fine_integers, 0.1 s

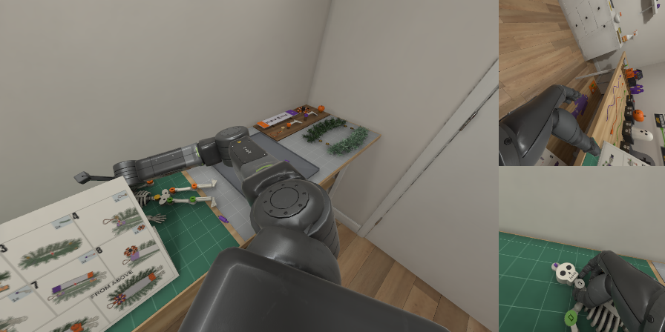R 606 -306 19, 28 30 -91, 74 -67 1, 14, tips 15 27 124, 15 67 125, 6 43 69, -10 41 63, -21 40 57. L 404 609 102, 100 0 -6, 3 -82 57, 96, tips 15 12 123, 21 -106 124, 4 -106 125, -13 -107 122, -28 -104 102. Base. Head -69 41. Camera 32 -78 555, 25 -70 -66, -93 -36 2
60577,-30601,1931,-26700,-11862,-5779,1366,1472,2676,12416,1490,6747,12541,636,4338,6905,-1017,4051,6278,-2144,3951,5671,40429,60873,10179,19363,6040,18292,9600,1505,1198,12309,2111,-10566,12423,397,-10620,12530,-1255,-10690,12154,-2812,-10440,10220,0,0,0,-12075,7176

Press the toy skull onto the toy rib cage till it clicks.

60611,-30681,2906,-26703,-11864,-5786,1356,1458,2692,12414,1457,6694,12550,636,4345,7097,-1015,4053,6418,-2094,3872,5827,40414,60880,10181,19365,6033,18300,9600,1503,1195,12310,2112,-10562,12425,397,-10616,12531,-1257,-10692,12153,-2813,-10438,10222,2,3,-1,-12069,7175
